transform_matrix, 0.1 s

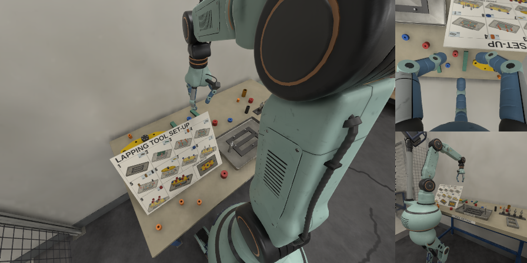R 416 -102 329, 0 0 -100, 44 90 0, 56, tips 0 -36 147, 31 18 147, -31 18 147. Base. Camera 35 166 694, 53 -37 -77, -57 -82 0
matrix: -0.899 0.439 -0.003 0.416 0.439 0.899 -0.003 -0.102 0.001 -0.004 -1.000 0.329; gripper: 0.056; thumb: 0.000 -0.036 0.147; index: 0.031 0.018 0.147; middle: -0.031 0.018 0.147
base: 0.000 0.000 0.000

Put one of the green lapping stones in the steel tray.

matrix: -0.855 0.519 0.009 0.468 0.519 0.855 0.000 -0.093 -0.008 0.004 -1.000 0.323; middle: -0.032 0.018 0.147
